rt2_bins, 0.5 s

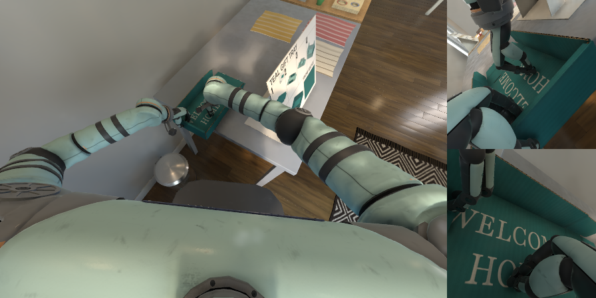R 506 112 813, -20 -12 -97, 83 51 -24, 0, tips 11 40 103, 17 35 103, 4 40 104. L 432 218 835, 0 1 -100, -89 45 0, 21, tips 13 -24 104, 18 -58 105, 3 -58 105. Base. Head 6 63. Camera 88 7 1400, 39 4 -92, 10 -100 -1

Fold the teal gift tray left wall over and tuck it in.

0 128 128 128 128 128 128 254 127 125 131 128 130 129 128 129 129 129 127 123 128 128 128 181 128 129 128 128 127 128 128 127 128 128 128 128 128 128
